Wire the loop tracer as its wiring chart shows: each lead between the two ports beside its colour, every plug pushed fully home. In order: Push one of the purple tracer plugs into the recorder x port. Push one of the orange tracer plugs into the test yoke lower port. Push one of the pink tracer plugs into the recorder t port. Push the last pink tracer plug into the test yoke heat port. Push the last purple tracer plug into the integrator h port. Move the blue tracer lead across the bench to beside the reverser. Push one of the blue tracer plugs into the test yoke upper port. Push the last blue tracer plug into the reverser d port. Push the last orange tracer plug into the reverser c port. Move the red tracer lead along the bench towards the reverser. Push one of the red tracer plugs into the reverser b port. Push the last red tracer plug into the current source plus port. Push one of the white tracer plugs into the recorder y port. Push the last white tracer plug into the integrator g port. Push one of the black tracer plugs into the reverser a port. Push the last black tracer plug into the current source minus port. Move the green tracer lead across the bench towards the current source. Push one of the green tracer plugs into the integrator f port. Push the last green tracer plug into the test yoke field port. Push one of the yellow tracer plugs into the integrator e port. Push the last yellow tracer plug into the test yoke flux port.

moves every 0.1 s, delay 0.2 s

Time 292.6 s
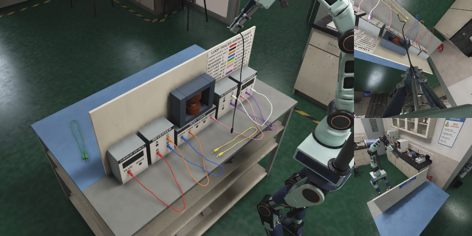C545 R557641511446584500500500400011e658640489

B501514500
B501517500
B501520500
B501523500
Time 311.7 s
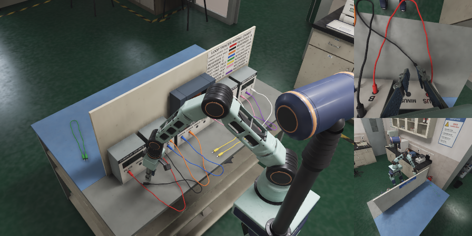C545 R470803456484598508455500411024e534666433

hold
R499495500500499500500
R499486500500496500500
R496482500500490500500
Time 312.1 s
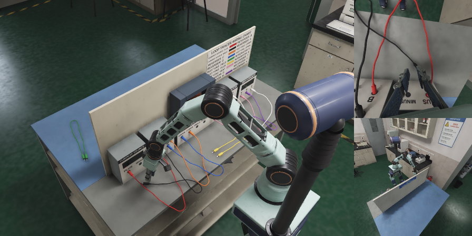C545 R470804456483598508455500411024e534666432

R493486500500482500500
R491494500500479500500
R490500501500480500500
R493508500500485500500
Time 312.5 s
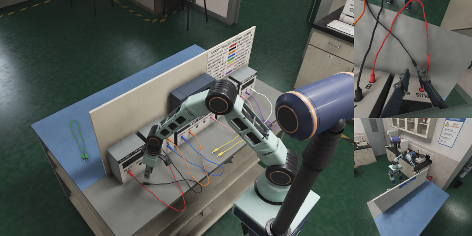C545 R468797456482598505473500404024e538664435

R497518500500493500500
R500518500
R500510500
R500502500500500501500
